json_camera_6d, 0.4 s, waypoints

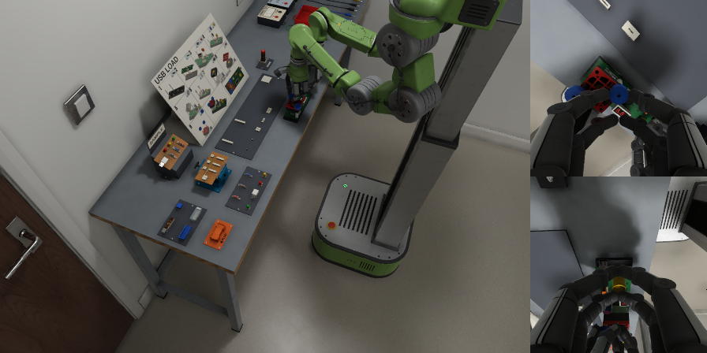R 168 -362 1602, -14 80 58, 92 33 -23, 0, tips 18 -7 146, 18 6 146, -18 5 145, -18 -8 145. L 118 -315 1532, 1 59 81, -31 -77 56, 23, tips 18 20 147, 18 -20 146, -18 -7 143, -18 9 143. Base. Camera 1997, -1 -58 -81
{"right": {"position": [0.168, -0.362, 1.602], "rotation": [0.374, -0.496, 0.783, 0.916, 0.326, -0.231], "gripper": 0.000, "thumb": [0.018, -0.007, 0.146], "index": [0.018, 0.006, 0.146], "middle": [-0.018, 0.005, 0.145], "ring": [-0.018, -0.008, 0.145]}, "left": {"position": [0.118, -0.315, 1.532], "rotation": [-0.951, 0.255, -0.176, -0.310, -0.770, 0.558], "gripper": 0.023, "thumb": [0.018, 0.020, 0.147], "index": [0.018, -0.020, 0.146], "middle": [-0.018, -0.007, 0.143], "ring": [-0.018, 0.009, 0.143]}, "base": [0.000, 0.000, 0.000]}

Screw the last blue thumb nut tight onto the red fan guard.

{"right": {"position": [0.169, -0.357, 1.609], "rotation": [0.379, -0.508, 0.774, 0.917, 0.321, -0.238], "gripper": 0.000, "thumb": [0.018, -0.004, 0.145], "index": [0.018, 0.003, 0.145], "middle": [-0.018, 0.002, 0.144], "ring": [-0.018, -0.004, 0.144]}, "left": {"position": [0.105, -0.324, 1.540], "rotation": [-0.290, 0.778, -0.557, -0.957, -0.231, 0.176], "gripper": 0.031, "thumb": [0.018, 0.022, 0.147], "index": [0.018, -0.023, 0.147], "middle": [-0.018, -0.022, 0.146], "ring": [-0.018, 0.022, 0.146]}, "base": [0.000, 0.000, 0.000]}
